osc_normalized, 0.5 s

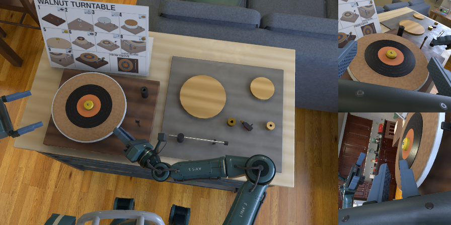R 424 124 158, 57 82 -10, 33 -34 -88, 17. L 440 398 237, 55 -80 -24, -82 -57 0, 108. Base. Camera 195 -79 1137, 31 4 -95, 14 -99 0

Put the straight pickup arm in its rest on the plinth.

[0.065, -0.497, -0.014, -0.302, -0.301, 0.349, 0.64, 0.000, 0.000, 0.000, 0.000, 0.000, 0.000, -0.97, 0.000, 0.000, 0.000]
